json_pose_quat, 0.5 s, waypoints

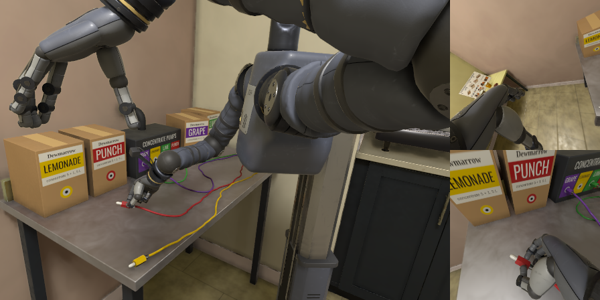R 462 -136 50, 47 37 -80, 31 -92 -24, 6, tips 18 32 107, 18 60 108, 7 45 63, -10 43 56, -22 42 51. L 385 315 441, 0 0 -100, -100 0 0, 96, tips 15 12 123, 21 -106 124, 4 -106 125, -13 -107 122, -28 -104 102. Base. Camera 237 682 523, -10 -95 -30, -99 8 8
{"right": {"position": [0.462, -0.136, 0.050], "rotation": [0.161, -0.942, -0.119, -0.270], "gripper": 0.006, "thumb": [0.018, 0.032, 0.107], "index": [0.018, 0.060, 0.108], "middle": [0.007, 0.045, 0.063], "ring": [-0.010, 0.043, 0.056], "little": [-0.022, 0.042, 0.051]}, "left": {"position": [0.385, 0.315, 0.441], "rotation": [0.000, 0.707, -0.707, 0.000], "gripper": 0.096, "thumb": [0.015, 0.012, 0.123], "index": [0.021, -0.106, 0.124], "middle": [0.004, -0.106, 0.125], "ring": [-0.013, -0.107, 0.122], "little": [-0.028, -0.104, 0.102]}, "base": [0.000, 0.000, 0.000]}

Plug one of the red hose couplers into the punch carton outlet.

{"right": {"position": [0.487, -0.198, 0.050], "rotation": [0.179, -0.941, 0.065, -0.280], "gripper": 0.000, "thumb": [0.018, 0.043, 0.101], "index": [0.020, 0.048, 0.102], "middle": [0.007, 0.045, 0.062]}, "left": {"position": [0.386, 0.314, 0.440]}, "base": [0.000, 0.000, 0.001]}
